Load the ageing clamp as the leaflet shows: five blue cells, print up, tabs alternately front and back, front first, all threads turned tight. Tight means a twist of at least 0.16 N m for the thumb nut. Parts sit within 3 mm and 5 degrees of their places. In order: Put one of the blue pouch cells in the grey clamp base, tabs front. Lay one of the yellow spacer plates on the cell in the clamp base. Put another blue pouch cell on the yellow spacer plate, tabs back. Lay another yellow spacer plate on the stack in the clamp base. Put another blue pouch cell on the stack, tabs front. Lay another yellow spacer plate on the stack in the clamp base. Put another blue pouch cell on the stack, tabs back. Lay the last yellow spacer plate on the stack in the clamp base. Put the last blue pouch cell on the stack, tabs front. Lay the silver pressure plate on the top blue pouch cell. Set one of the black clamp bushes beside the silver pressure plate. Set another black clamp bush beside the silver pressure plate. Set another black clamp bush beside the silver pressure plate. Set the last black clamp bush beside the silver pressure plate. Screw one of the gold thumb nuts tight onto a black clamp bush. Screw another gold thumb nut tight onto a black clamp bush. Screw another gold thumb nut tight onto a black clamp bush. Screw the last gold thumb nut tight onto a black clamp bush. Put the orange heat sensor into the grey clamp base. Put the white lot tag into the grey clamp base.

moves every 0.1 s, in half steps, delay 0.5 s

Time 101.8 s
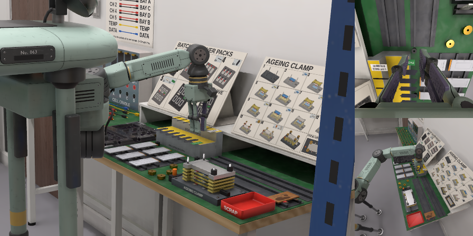C513 R525628741504600497417502445024e439587714

hold
hold
R500518500
R500534500
R498536501
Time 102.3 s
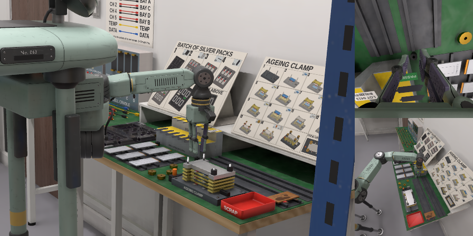C513 R525645741500600500412500453024e439593715

R500524500
hold
R500502500
hold
R500500500500500500489
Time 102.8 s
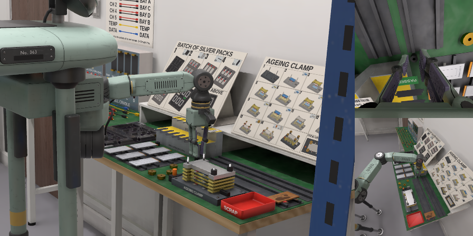C513 R525648741500600500412500453024e438595715

hold
hold
hold
hold
hold
R500500500500500500496
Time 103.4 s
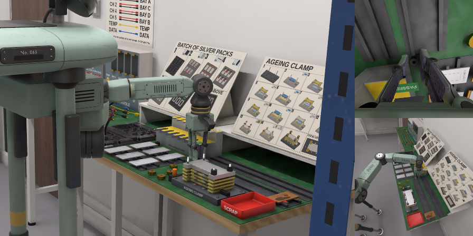C513 R525651741500600500412500453021e438597715

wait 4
R499474496
R500446485
R502420460
R503412435
R505414412
R505426397
R507440388
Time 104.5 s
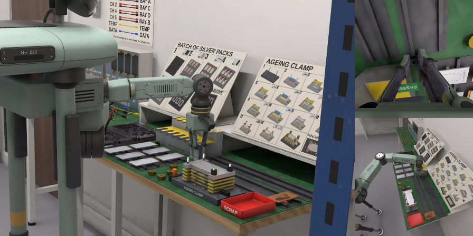C513 R525650741500600500412500453016e438596715

R506448384
R506458378
R506470376
R508490384
R506508401
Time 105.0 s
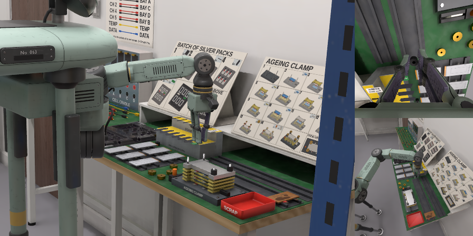C513 R525628721500600501412501453016e437583713

R504524432
R501530466
R501524489
hold
hold
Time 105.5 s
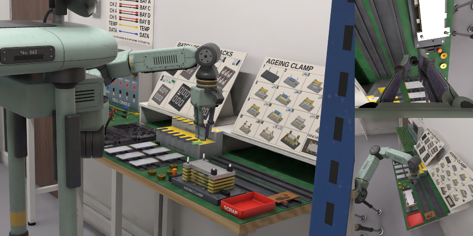C513 R527620694500600501412501453016e440576711

hold
R499510498
R499522498
R499528498
R500526500
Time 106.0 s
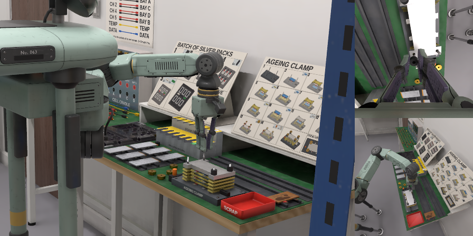C513 R527625684500600500412500453016e442577711

R500522500
R500518500
R500510500
R500504500
hold
hold
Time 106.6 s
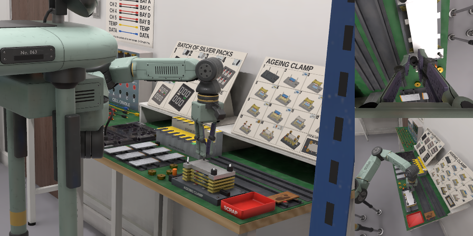C513 R527630684500600500412500453016e442580712

R500500500500500500510
R500500500500500500508
hold
hold
hold
hold
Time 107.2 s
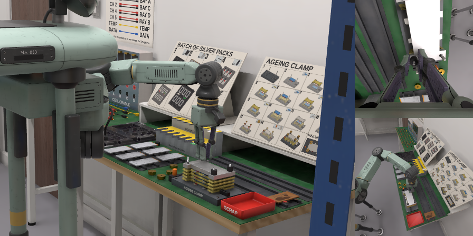C513 R527632684500600500412500453016e442580712

R500470500
R496438507500500500536
R476426535502504501500
R454436568507508502500
R438460593515520502500
R433480603523532502500
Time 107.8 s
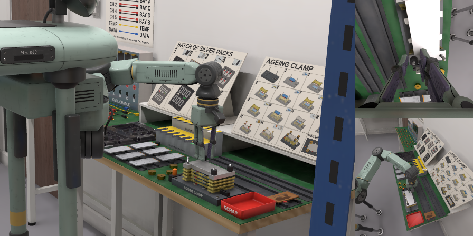C513 R527632684500600500412500453024e442580712

R431498606528540505500
R429506611533544506500
R431512612535546505500
R434516609536546505500
R435522613536548505500
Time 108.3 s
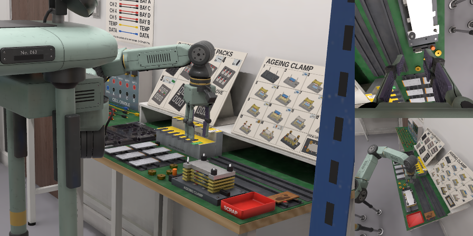C513 R519617696500600505409502459046e433576710

R437526610536548505500
R439530612536548505500
R441532609536546505500
R446534608534544503500
R449540609532540504500
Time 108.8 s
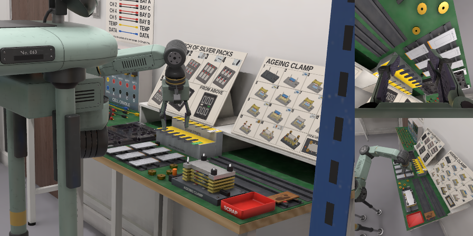C513 R500619727505594534400505502060e407584706

R455548610526534503500
R463556608521526502500
R483562596513516501500
R500564577e516550514
R512554553
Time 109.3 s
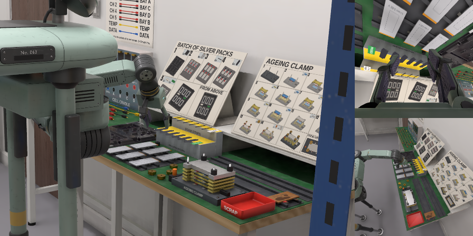C513 R487626752519582554408496538060e390595698

R515540533
R509522516
R505508505
hold
hold
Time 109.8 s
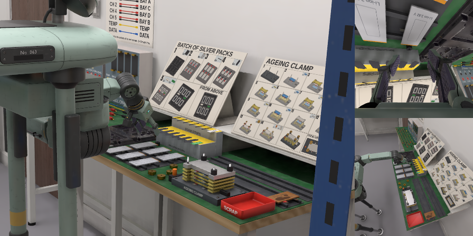C513 R480640777528574561417488554060e385609695

R505514511502498499500
R510526520500496500500
R510528520500496500500
R506516513500498500494
R500506508501498502500
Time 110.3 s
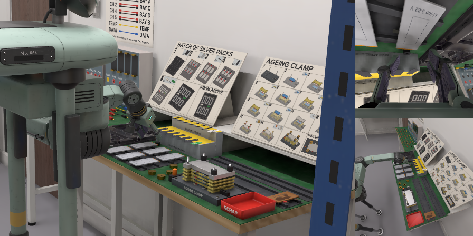C513 R482645782528574561417488554060e388612697

R497500505499498502488
R497500505499498504500
R495500505497498505493
R495500505497498505500
R495498504497498505491
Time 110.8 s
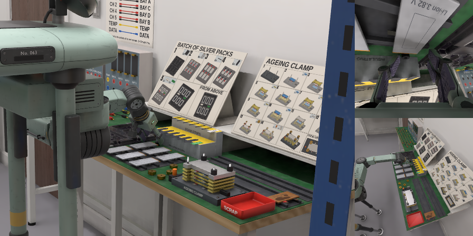C513 R483650786527574562415488552058e391614699

R497498503499498504500
R497500505499498504492
R495502505497498505500
R495500505497498505492
R495500505499498504500
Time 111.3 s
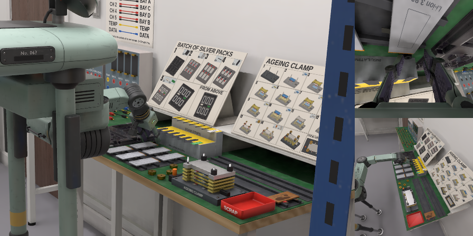C513 R482650787523576561415485551041e392612700

R497500505499498504500
hold
hold
hold
R501500502493506498500
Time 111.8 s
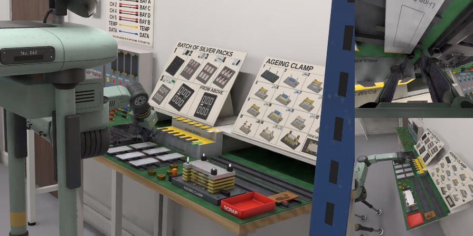C513 R481650788519578560415483549025e394610702

R501500504487510497500
R502500506484514496500
R503500503484514494500
R503500503484514494500
R503502503484514496500
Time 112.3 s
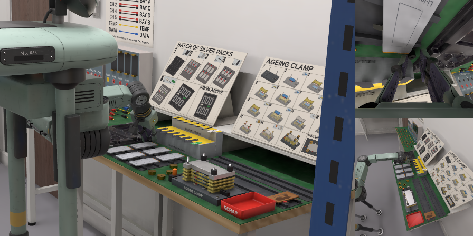C513 R481650789517578560415482549025e395609702

R503502503486514495500
R503500503486514495500
R501500502491508496500
hold
hold
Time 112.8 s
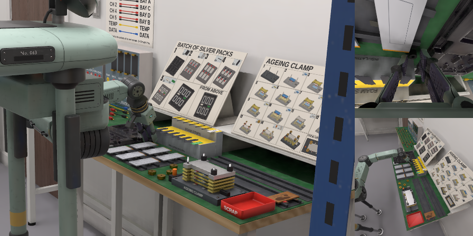C513 R481650790527585545421493561025e397609703

R500498500500500500488
hold
hold
hold
hold
hold
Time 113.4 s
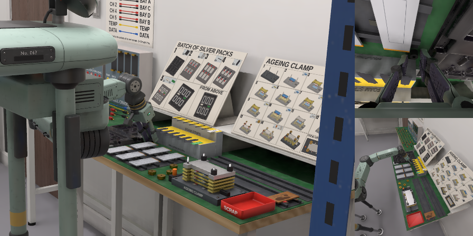C513 R482650790532587536426500567025e399610705

R495488495500500500496
R489472489
R480444479
R474426466
R478416448500492500500
R487414429500480500500e466454474
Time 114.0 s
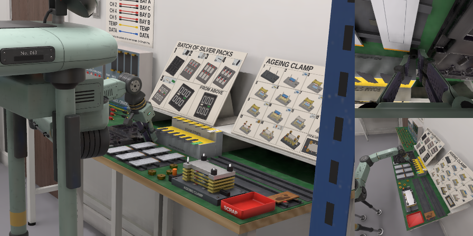C513 R482650790533587536426500567016e399610705

R506428409498472501500
R522444397498466501500
R533458392498462501500
R537462386498458501500
R539468386498458501500
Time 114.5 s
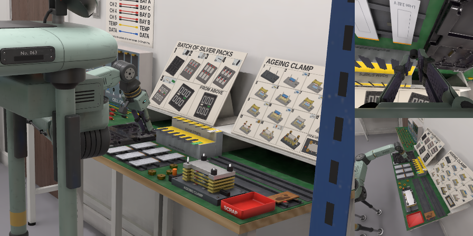C513 R477635783532587537424500565016e393603701

R540472388498458501500
R542476387498456499500
R546480386498454499500
R547482384498454501500
R547486384498454501500e597454530
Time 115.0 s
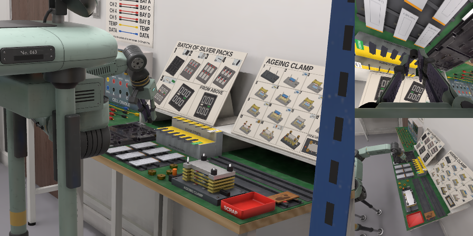C513 R482621757519587546408500539016e389589696

R546490386498454501500e607472535
R548494387498454501500e615464525
R550496385498456501500
R549500383498458501500
R549508383498458501500e623462495
